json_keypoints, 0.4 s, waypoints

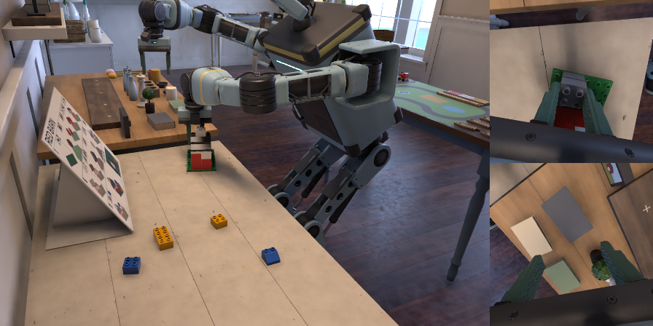R 565 -306 244, 1 0 -100, 95 -32 0, 77. L 497 -58 47, 0 0 -100, -95 30 0, 30. Base. Camera 857 1115 561, -38 -81 -44, -91 41 3
{"right": {"points": [564.3, -306.5, 363.5, 518.9, -290.3, 243.3, 611.2, -321.7, 243.8]}, "left": {"points": [497.4, -57.5, 166.8, 473.2, -50.0, 46.8, 521.3, -65.2, 46.7]}, "base": [0.0, 0.0, 0.000]}

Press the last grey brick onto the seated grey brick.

{"right": {"points": [564.6, -307.1, 363.3, 519.0, -290.9, 243.1, 611.4, -321.9, 243.5]}, "left": {"points": [497.3, -57.7, 147.2, 487.7, -54.7, 27.2, 506.8, -60.7, 27.2]}, "base": [-0.1, 0.0, -0.001]}
